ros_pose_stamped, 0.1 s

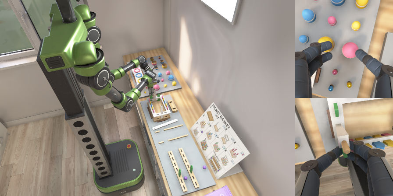R 438 176 909, 1 -13 -99, -3 -99 13, 1, tips 0 -10 145, 12 8 146, -12 9 146. L 530 367 904, 45 18 -87, 16 -98 -12, 43, tips 0 31 145, 12 -30 146, -12 -29 146. Base. Camera 178 -983 2070, 13 69 -71, 96 -26 -7
right_pose: {position: {x: 0.4384, y: 0.1760, z: 0.9085}, orientation: {x: 0.998, y: -0.016, z: 0.005, w: 0.065}}
right_gripper: {position: 0.0010}
right_thumb: {thumb_x: 0.0000, thumb_y: -0.0096, thumb_z: 0.1451}
right_index: {index_x: 0.0115, index_y: 0.0078, index_z: 0.1465}
right_middle: {middle_x: -0.0115, middle_y: 0.0091, middle_z: 0.1463}
left_pose: {position: {x: 0.5301, y: 0.3671, z: 0.9041}, orientation: {x: -0.966, y: -0.062, z: -0.237, w: 0.079}}
left_gripper: {position: 0.0434}
left_thumb: {thumb_x: 0.0000, thumb_y: 0.0309, thumb_z: 0.1453}
left_index: {index_x: 0.0115, index_y: -0.0300, index_z: 0.1463}
left_middle: {middle_x: -0.0115, middle_y: -0.0293, middle_z: 0.1461}
base: {forward: 0.0000, left: 0.0000, turn_left: 0.000}

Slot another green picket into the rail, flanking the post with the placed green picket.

right_pose: {position: {x: 0.4383, y: 0.1760, z: 0.8853}, orientation: {x: 0.998, y: -0.016, z: 0.005, w: 0.065}}
right_gripper: {position: 0.0000}
right_thumb: {thumb_x: 0.0000, thumb_y: 0.0010, thumb_z: 0.1405}
right_index: {index_x: 0.0115, index_y: -0.0006, index_z: 0.1432}
right_middle: {middle_x: -0.0115, middle_y: 0.0017, middle_z: 0.1432}
left_pose: {position: {x: 0.5301, y: 0.3670, z: 0.9041}, orientation: {x: -0.966, y: -0.062, z: -0.237, w: 0.080}}
left_gripper: {position: 0.0437}
left_thumb: {thumb_x: 0.0000, thumb_y: 0.0312, thumb_z: 0.1450}
left_index: {index_x: 0.0115, index_y: -0.0304, index_z: 0.1463}
left_middle: {middle_x: -0.0115, middle_y: -0.0294, middle_z: 0.1461}
base: {forward: 0.0001, left: 0.0001, turn_left: 0.000}
